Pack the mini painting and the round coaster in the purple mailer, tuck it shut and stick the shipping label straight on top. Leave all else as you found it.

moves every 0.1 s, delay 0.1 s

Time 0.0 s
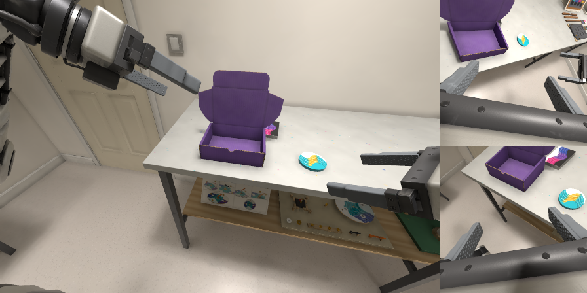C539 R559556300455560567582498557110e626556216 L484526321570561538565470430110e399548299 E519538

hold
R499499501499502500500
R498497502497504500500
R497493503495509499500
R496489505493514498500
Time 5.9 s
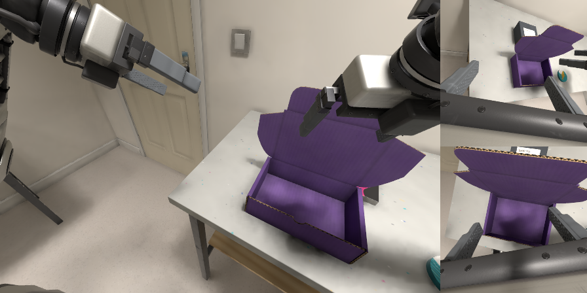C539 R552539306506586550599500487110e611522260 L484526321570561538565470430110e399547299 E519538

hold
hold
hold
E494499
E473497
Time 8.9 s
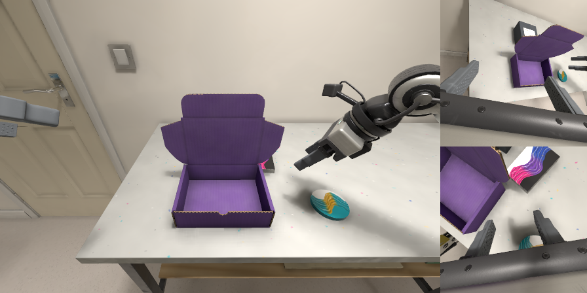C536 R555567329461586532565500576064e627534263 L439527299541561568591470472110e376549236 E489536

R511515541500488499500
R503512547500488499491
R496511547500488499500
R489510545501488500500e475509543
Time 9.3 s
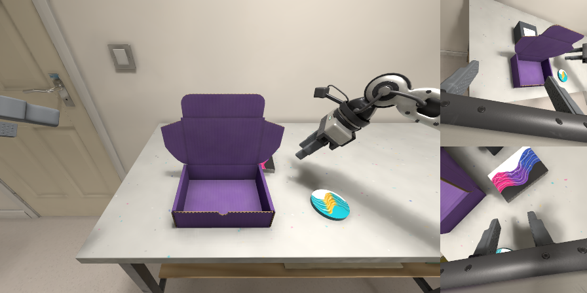C536 R559573347457587524550501586046e623537272 L439527299541561568591470472110e376549236 E489536

R478509537501488500500
R469509528501488499500
R464509519501489499500
R464508512501491500500
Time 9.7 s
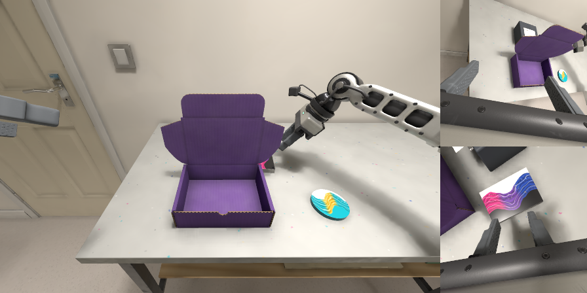C536 R549578361453587516534500594046e612541289 L439527299541561568591470472110e376548236 E489536

R472505507500494500500
R482503504500496500500
R491501502
hold
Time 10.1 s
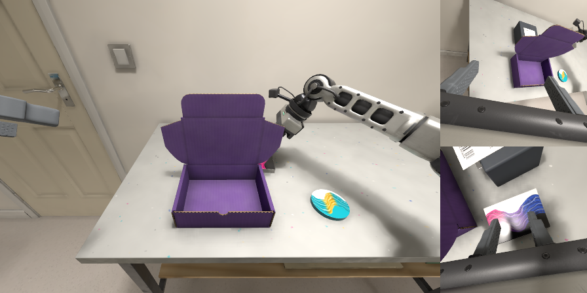C536 R538580364452587512525500597046e603543297 L439527299541561568591470472110e376548236 E489536

hold
hold
R500509499
R500519499
R500525500
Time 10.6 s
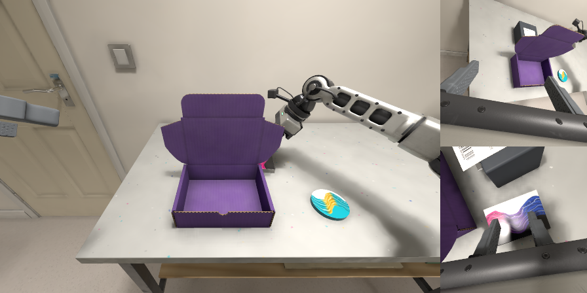C536 R538580364451587513525500597046e603544297 L439527299541561568591470472110e376549236 E489536

R500526500
R500521499
R501513500
R508506501
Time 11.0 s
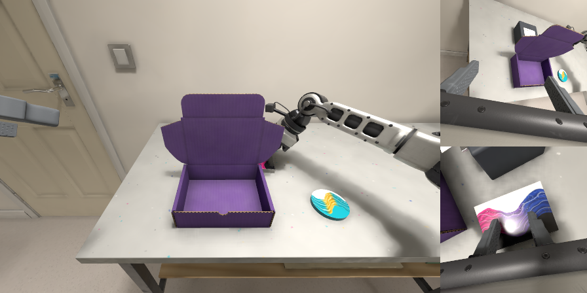C536 R538591364452587512525500597046e603547296 L439527299541561568591470472110e376549236 E489536

R517504500
R528504500
R535504500
R539504500
